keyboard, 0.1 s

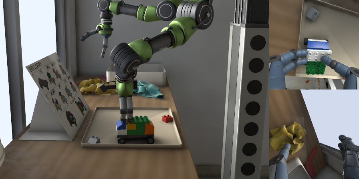R -229 199 1972, -58 81 6, -77 -57 27, 126, tips 0 -75 146, 12 74 147, -12 74 147. L -29 360 1179, 2 100 9, -11 -9 99, 32, tips 0 25 129, 12 -24 131, -12 -24 131. Base. Camera 453, 0 22 98, 100 -1 0

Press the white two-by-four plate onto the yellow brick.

L> f2 x15 middle 0 1 0
